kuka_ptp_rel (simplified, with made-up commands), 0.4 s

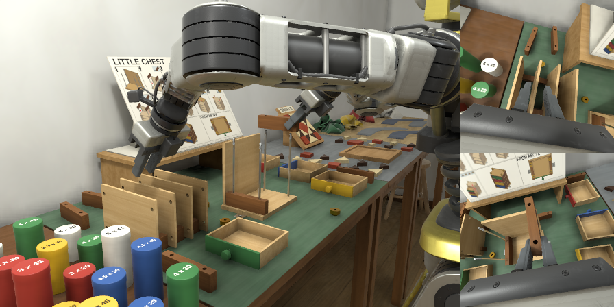R joints 65 30 -67 136 35 -112 -99, 409 -87 219, 68 1 -73, 1 -100 0, 17. L joints 104 64 -114 106 65 -53 -127, 541 315 162, 57 1 -82, 1 -100 0, 26. Torso joints 437. Base. Camera -81 825 383, 59 -77 -23, -79 -61 0

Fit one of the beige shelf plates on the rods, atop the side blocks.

R: PTP_REL {A1 2.36, A2 2.20, A3 -6.54, A4 -0.11, A5 -0.69, A6 4.42, A7 3.95}
R: GRIP(0.0)
L: PTP_REL {A1 -6.58, A2 -1.95, A3 -2.17, A4 -2.24, A5 -7.56, A6 5.93, A7 5.69}
SET_torso({t1 -0.9})
